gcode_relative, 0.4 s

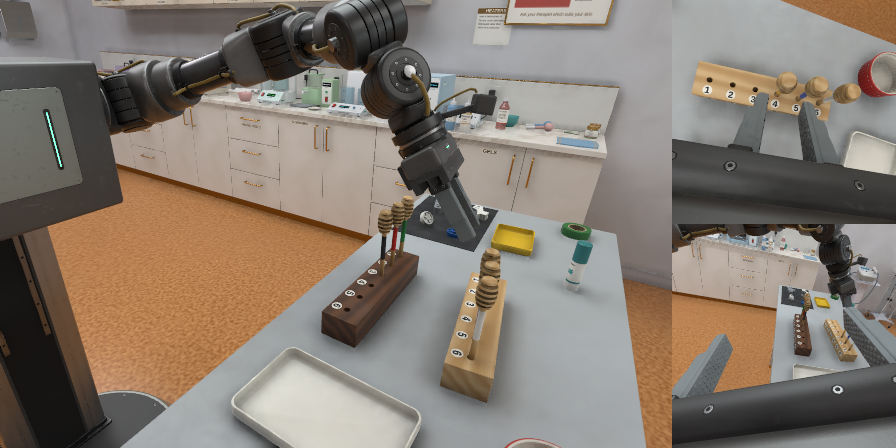R 524 -172 1198, 1 99 -12, 92 4 40, 110. L 789 261 1051, 57 5 -82, 10 -100 0, 31. Camera 876 -243 1265, -46 79 -42, 86 51 3

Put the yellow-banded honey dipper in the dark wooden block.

T1 G91 G1 X0.0 Y-0.3 Z0.0
T2 G91 G1 X11.1 Y1.3 Z-37.3 A0.4 B0.2 C-0.1 S30.8
